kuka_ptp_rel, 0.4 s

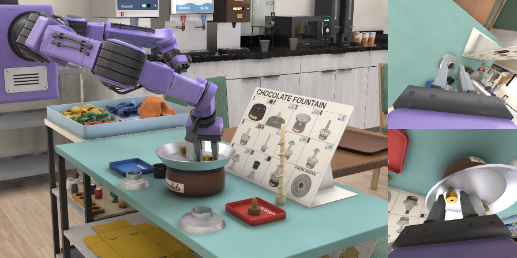R joints 58 79 101 108 -80 -57 -2, 493 -326 119, 29 29 -91, -71 71 0, 36. L joints 90 22 79 46 -31 -77 -133, 684 111 229, 9 -53 -84, 15 -83 54, 26. Torso joints 822. Base. Camera -310 -1543 537, 51 83 -23, 85 -53 0

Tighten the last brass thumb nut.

R: PTP_REL {A1 1.40, A2 -12.75, A3 4.21, A4 -18.93, A5 20.68, A6 -30.63, A7 -44.54}
L: PTP_REL {A1 -0.10, A2 -0.03, A3 0.01, A4 -0.09, A5 -0.01, A6 0.05, A7 -0.12}
SET_torso({t1 0.9})
